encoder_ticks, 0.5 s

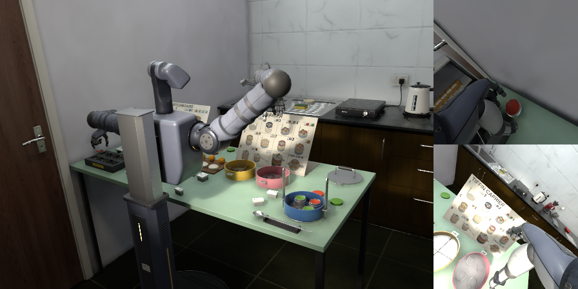R joints -6 130 26 121 105 -56 50, 463 -270 324, 0 0 -100, 100 0 0, 96, tips 15 -12 123, 21 106 124, 4 106 125, -13 107 122, -28 104 102. L joints 71 85 -84 54 59 -88 122, 303 827 69, 9 14 -99, 83 -56 0, 41, tips 15 -9 124, 15 -85 125, 6 -44 74, -10 -40 66, -21 -39 60. Torso joints 629. Base. Camera -979 -988 764, 77 55 -33, 56 -82 -7
1978,3527,2343,3426,3239,1411,2619,96,15,-12,123,21,106,124,4,106,125,-13,107,122,-28,104,102,2857,3020,1094,2667,2721,1042,3432,41,15,-9,124,15,-85,125,6,-44,74,-10,-40,66,-21,-39,60,629,0,0,2048

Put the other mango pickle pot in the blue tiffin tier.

1978,3527,2343,3426,3239,1411,2618,96,15,-12,123,21,106,124,4,106,125,-13,107,122,-28,104,102,2872,2999,1071,2609,2729,1053,3429,40,15,-9,124,15,-85,125,6,-44,74,-10,-41,66,-21,-39,59,629,0,0,2048
